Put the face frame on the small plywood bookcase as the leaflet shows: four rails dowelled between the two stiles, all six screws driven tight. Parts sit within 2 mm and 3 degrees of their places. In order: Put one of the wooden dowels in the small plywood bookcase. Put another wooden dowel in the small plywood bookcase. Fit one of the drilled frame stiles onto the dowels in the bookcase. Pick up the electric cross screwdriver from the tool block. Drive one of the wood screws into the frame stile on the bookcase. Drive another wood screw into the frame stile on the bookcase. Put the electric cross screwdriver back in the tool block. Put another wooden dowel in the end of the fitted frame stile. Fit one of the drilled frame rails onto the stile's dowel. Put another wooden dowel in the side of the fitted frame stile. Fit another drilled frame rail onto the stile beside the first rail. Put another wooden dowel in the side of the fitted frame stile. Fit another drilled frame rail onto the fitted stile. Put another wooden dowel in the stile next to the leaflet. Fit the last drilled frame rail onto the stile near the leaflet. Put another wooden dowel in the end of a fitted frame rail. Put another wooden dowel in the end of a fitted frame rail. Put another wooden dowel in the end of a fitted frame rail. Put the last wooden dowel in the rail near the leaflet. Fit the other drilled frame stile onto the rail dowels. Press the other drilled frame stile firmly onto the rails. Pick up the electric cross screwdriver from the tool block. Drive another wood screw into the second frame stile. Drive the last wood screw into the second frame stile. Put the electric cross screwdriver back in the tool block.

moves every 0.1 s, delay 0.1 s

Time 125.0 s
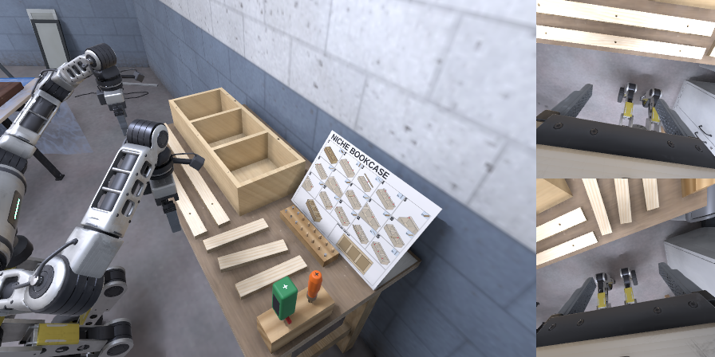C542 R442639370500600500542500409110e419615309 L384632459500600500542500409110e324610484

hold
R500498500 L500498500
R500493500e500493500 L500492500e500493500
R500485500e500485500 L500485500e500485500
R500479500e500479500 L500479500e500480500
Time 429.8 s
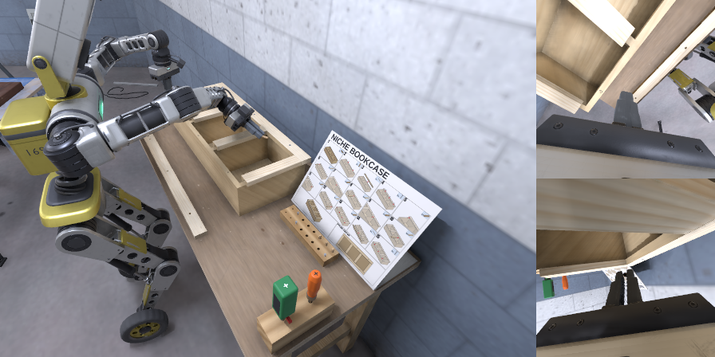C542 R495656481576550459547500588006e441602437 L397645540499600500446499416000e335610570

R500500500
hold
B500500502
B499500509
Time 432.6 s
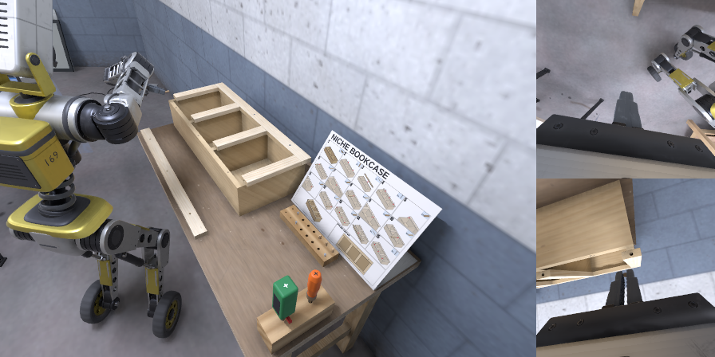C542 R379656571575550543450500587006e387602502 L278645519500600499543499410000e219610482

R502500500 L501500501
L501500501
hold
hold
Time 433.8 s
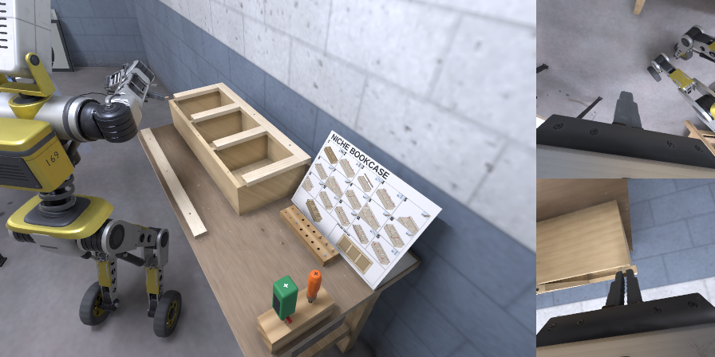C542 R378665573574550546447500585006e386609503 L276645517500600499545499411000e218610479

R504501503
hold
R500500500
hold
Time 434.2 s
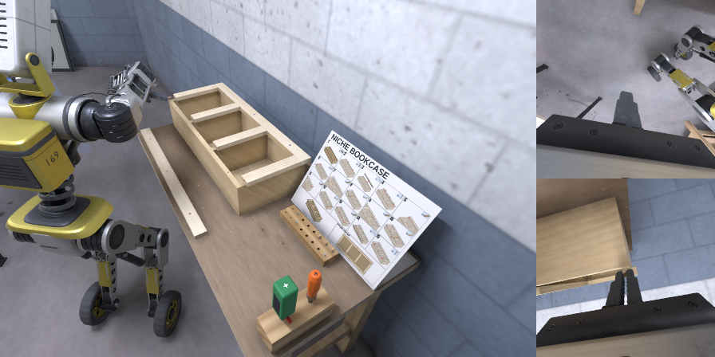C542 R380666575573550546447500585006e387610503 L276645517500600499545499411000e218610479

hold
R502501502
R505502503
R507503504e506507501
R507503504e507509501 Le500501501
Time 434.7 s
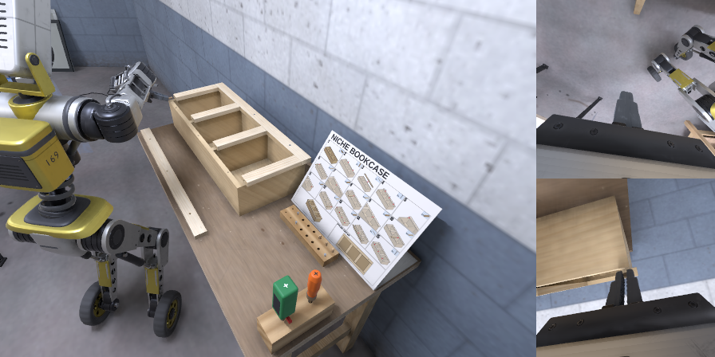C542 R381666576573550546447500585006e387610503 L276645517500600499545499411000e218610479

R507502504
R506500503
R504500502
R502500502
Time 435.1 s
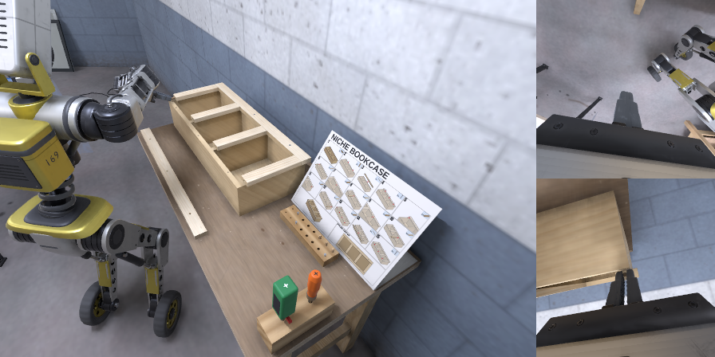C542 R384667577573550546447500585006e390613504 L276645517500600499545499411000e218610479

R502500501
hold
R502500501501500499500
hold
hold
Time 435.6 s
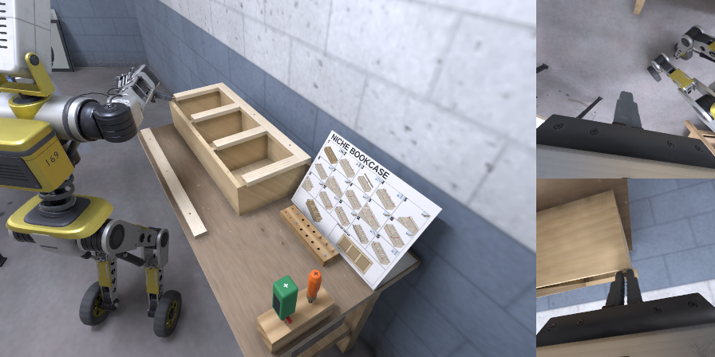C542 R384667577573550546447500585006e390613504 L276645517500600499545499411000e218610479

R503499502
R504499502
R504500502
R504500502
R503499502
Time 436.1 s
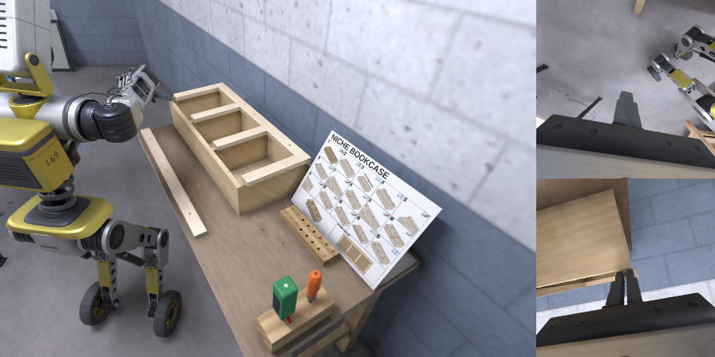C542 R384667578573550546447500585006e390613504 L276645517500600499545499411000e218610479

R501499501
R500500500
R499500499
R499500499500500500500
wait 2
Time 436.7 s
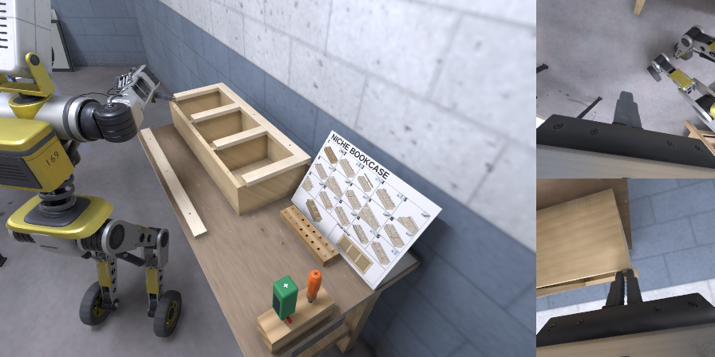C542 R384667577574550546447500585006e390613504 L276645517500600499545499411000e218610479

R499500499500500500514
hold
hold
hold
R498498499
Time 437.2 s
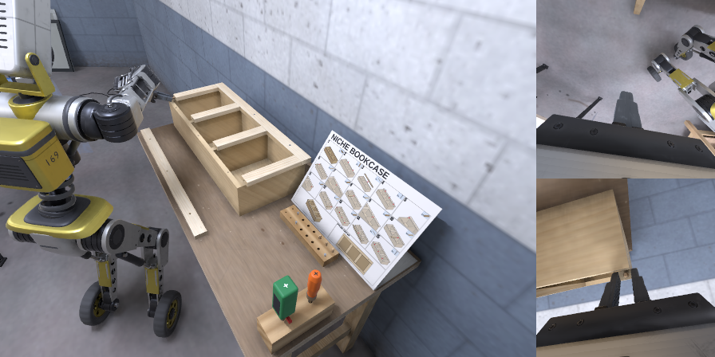C542 R384667577574550546447500585020e390613504 L276645517500600499545499411000e218610479

R495494497
R491487494500501501500
R488479492501501502500
R490477490505503505500
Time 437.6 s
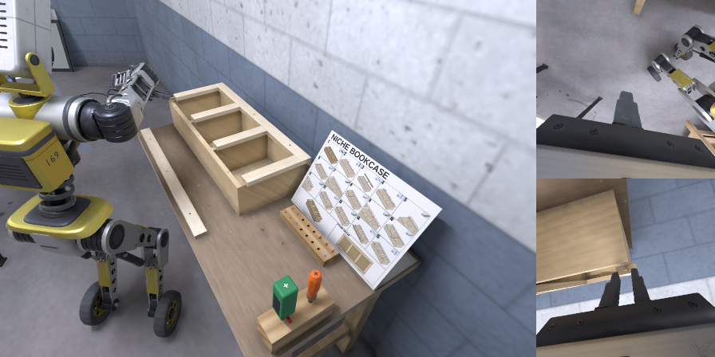C542 R381663575573550546448499585020e390611504 L276645517500600499545499411000e218610479

R497481489510507510500
R505488490514511515500
R510496490518513519500
R512500490520515521500e530493497
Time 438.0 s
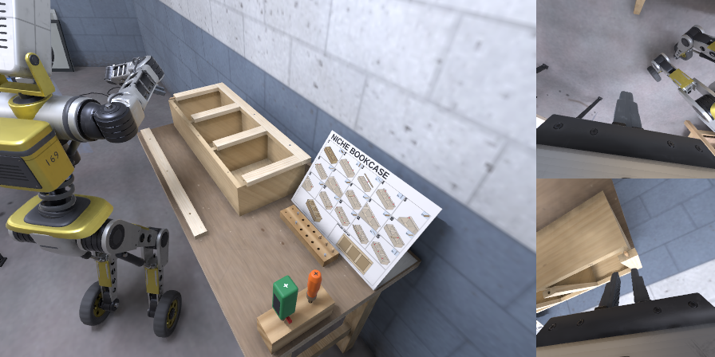C542 R381656570568556547464471588020e399604503 L276645517500600499545499411000e218610479

R513501489519516521500e530496496
R513501489518517522500
R512502490518518522500
R512502490517518522500
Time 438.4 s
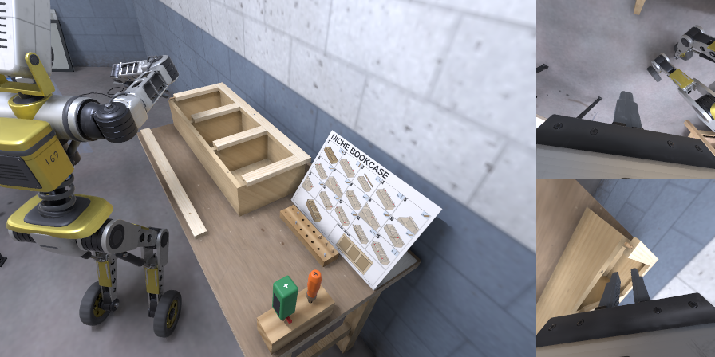C542 R386656566561563547495443582020e409604502 L276645517500600499545499411000e218610479

R512501489516519522500
R513500489516520522500
R513501490515520522500
R513501490514520522500e525506489
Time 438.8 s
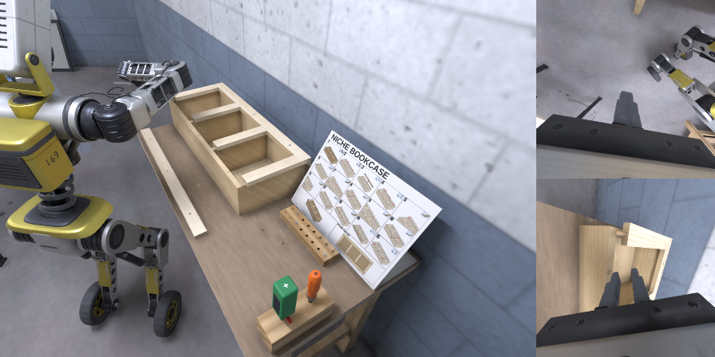C542 R392657561552571547538431561020e422607498 L276645517500600499545499411000e218610479

R512501489513521522500
R512500489513522522500
R512501489512522521500
R512501490511522521500
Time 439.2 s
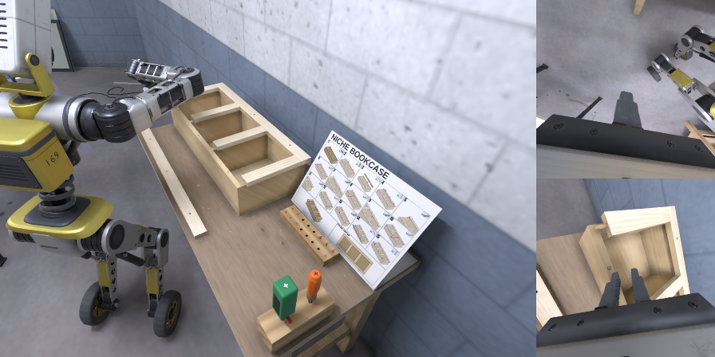C542 R397657557543577547575441529020e433610493 L276645517500600499545499411000e218610479

R512500490510523522500
R513500489509524522500
R512501489509524521500e518507484
R511501489508523521500
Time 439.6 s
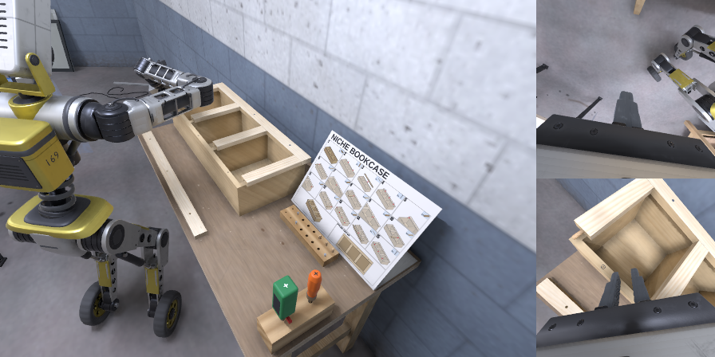C542 R403657552533583546594468491020e443615486 L276645517500600499545499411000e218610479

R511500490507523520500
R510501492505519517500
R507500494503513512500
R504500496501508506500
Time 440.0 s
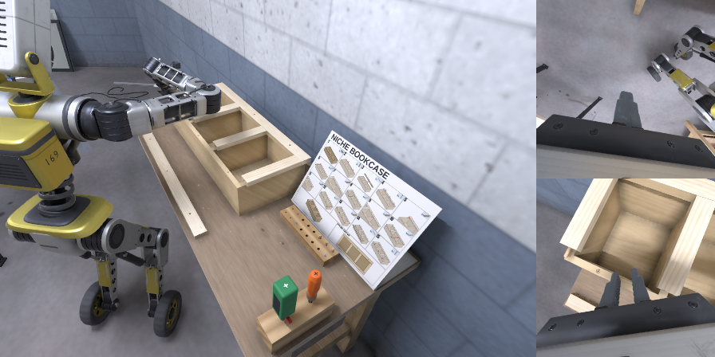C542 R407657548523586545592496460020e450618479 L276645517500600499545499411000e218609479

R501500499500503502500
R500500500
R500500500500500500500
hold
B499500495
B496500481
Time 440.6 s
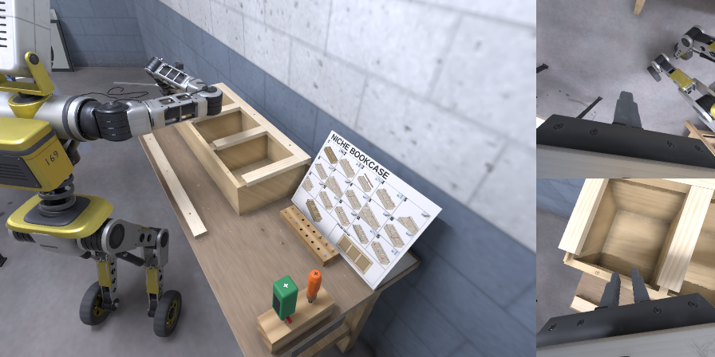C542 R408657547522587544590500456020e451619477 L276645517500600499545499411000e218609479

R501500499 L501500500 B492500463
B489500449
B488501445
R500500500 B489501450
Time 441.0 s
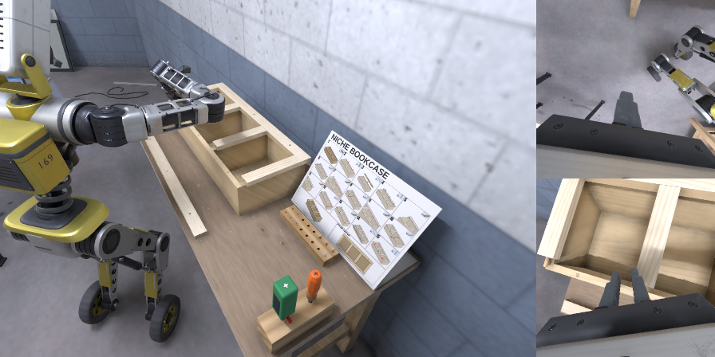C542 R419657537527587542585500447020e455619463 L285645520500600499536499407000e224609488

B493500464
B497500484
R499500502
hold
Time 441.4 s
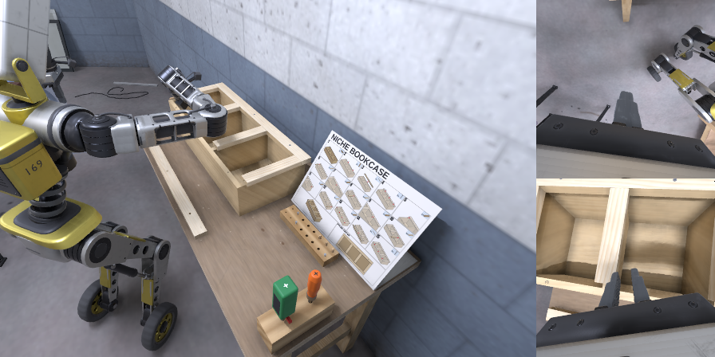C542 R430657524531587539578500438020e458619447 L295645522500600499526499403000e231609497

L499500500
hold
hold
hold
